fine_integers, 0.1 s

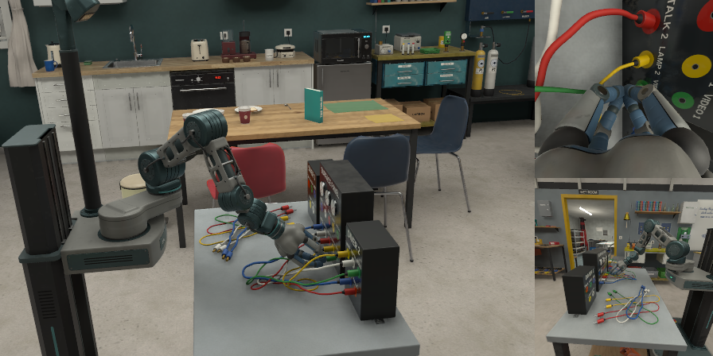R 642 -98 57, 76 3 -65, 49 -70 53, 0, tips 0 -9 159, 10 0 161, 0 9 160, -13 0 160. Base. Camera 349 -1524 862, 9 93 -35, 99 -11 -3
64158,-9771,5695,23986,10347,11139,0,0,-901,15919,1025,0,16066,0,943,16011,-1349,0,16038,0,0,0

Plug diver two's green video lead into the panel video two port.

66493,-9791,6112,23650,11109,11498,0,0,2754,13227,-4030,0,11417,0,-3912,11513,3704,0,11542,10,0,0
